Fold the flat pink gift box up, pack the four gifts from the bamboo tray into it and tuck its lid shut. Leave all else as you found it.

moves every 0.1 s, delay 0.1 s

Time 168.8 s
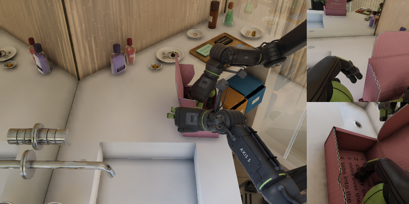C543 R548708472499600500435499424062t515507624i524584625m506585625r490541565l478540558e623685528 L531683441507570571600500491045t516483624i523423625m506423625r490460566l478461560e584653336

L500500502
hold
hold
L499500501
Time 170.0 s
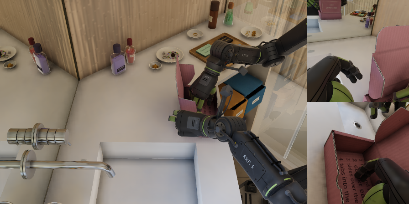C543 R550701472500600500435500424064t515507624i524586625m506587625r490541565l478540559e621684529 L533683434509574567597509478045t515483624i523423625m506423625r490460566l478461560e588647329

R512462504500493500500i500503500l501499501 L514498479496513511500t500495500i500503500m500502500r500500499l501500499
R516470508500487499500t500496500i500503500m500503500 L513500485496513511500t500500501i501500500m499500500r500500501l501500500
R517479511500483499500 L512500490497513511500t500495500i500503500m500502500r500500499
R518485511500482500500t500497500i500503500m500502500 L512500493497512512500t500501500i500501500m501500500r500500501
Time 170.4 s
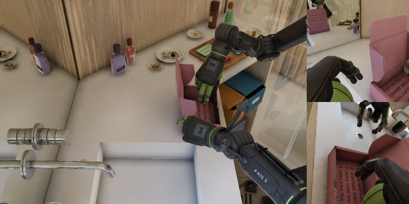C543 R556688474500600501449501414071t515504624i524590625m506590625r490541566l479539560e617679533 L538683426508579561588523459042t515481625i524424625m506424625r490460566l479461559e594639322

R518489510500483500500i500502500 L512501495497512512500t500495499i500503500m500502500r500500499
R516490509500485499500 L513501496497512512500t500501500i501500500m500500501r500500501
R510494506500491499500 L513500497497512512500t500496500i500502500m500502500r500500499
L513501497497512512500t500500501i500502500m500503500r500500501
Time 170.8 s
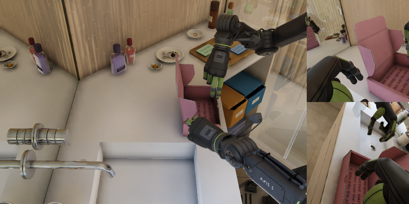C543 R562684478500600501468501405075t515502624i524592625m506591625r490541566l479539560e617676538 L543684424504582557574536443038t515479624i524426625m506425626r490460566l479461559e596634319

L512501498497512511500t500495500i499503500m500503499r500500499
R501500500499500500500 L511500498497511511500t500501500i499500500m500501500r500500501
L512500499498511511500t500495499i500502500m500502500r500500499
R501499501500500500500 L513501499498512512500t500499500i500501500m500501500r500500501
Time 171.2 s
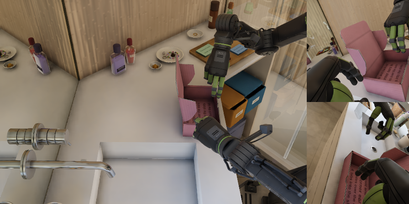C543 R562684478501600500468500405075t515502624i524592625m506591625r490541566l479539560e618676538 L547685422499585553557544431033t515476624i523428625m506428625r490460566l479461559e598632318

L512500498497512513500t500497500r499500500
L512500498497511513500t500493499i500504499m500503499r500500498l500500499
L509500499498508509500t500501500i500501500m500502500r499500500l499500500
L505500500499504504500r500500501l500500501
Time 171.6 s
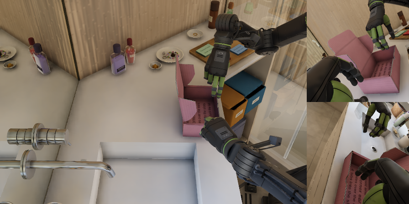C543 R562684478501600501468501405075t515502624i524592625m506591625r490541566l479539560e618676538 L552686421492586551537550422025t515471624i523432625m506431625r490460565l479461559e602635317

Lr500500501l500500501
hold
hold
L501499501
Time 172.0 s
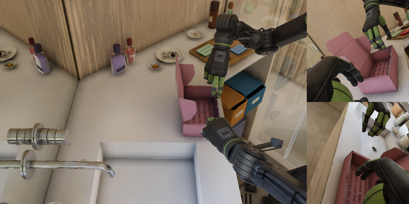C543 R562684478501600501468501405075t515502624i524592625m506591625r490541566l479539560e617676538 L552686421492586551536550421030t515475624i523431625m506431625r490460566l478461560e602636317

R502499501
R503499502
hold
R502499501
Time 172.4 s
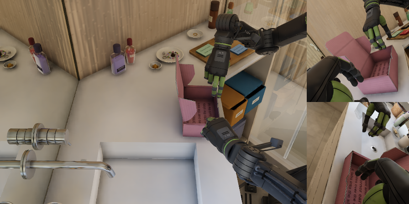C543 R562684478501600501468501405075t515502624i524592625m506591625r490541566l479539560e618676538 L552686421492586551536550421030t515475624i523431625m506431625r490460566l478461560e602636317

hold
hold
R502499515500496500500
R503500531500491500500
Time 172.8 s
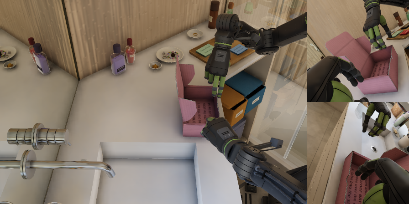C543 R562684481501600501471501404075t515502624i524592625m506591625r490541566l479539560e619675539 L552686421492586551536550421030t515475624i523431625m506431625r490460566l478461560e602636317

R503501543500487500500
R504501551499484500500t500501500i500499500
R504500554499483500500e511480527
R504500554500483501500m500499500e509474529
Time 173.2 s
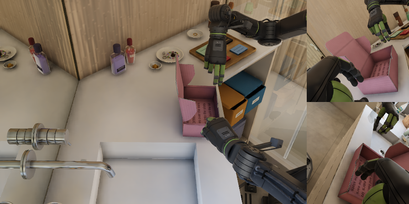C543 R564685502501600500493500400074t515502624i524591625m506591625r490541566l479539560e624669550 L552686421492586551536550421030t515475624i523431625m506431625r490460566l478461560e602636317

R504501553500483501500e508470528
R504503553500483500500t500501500i500499500e506469524
R503504554501484500500e503468521
R503505554501483500500i500499500m500499500e501468518
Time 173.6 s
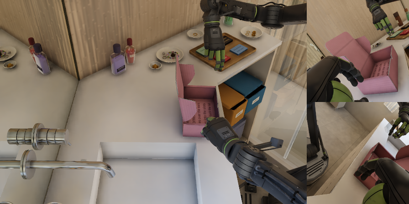C543 R565686526500600500519500402073t515503624i524590625m506590625r490541566l479539560e627655561 L552686421492586551536550421030t515475624i523431625m506431625r490460566l478461560e602636317

R504506553500483501500e498471514
R504507553500483501500e495473510
R504508553500483500500e491477505
R504509552501483500500t500501500i500499500e486479502
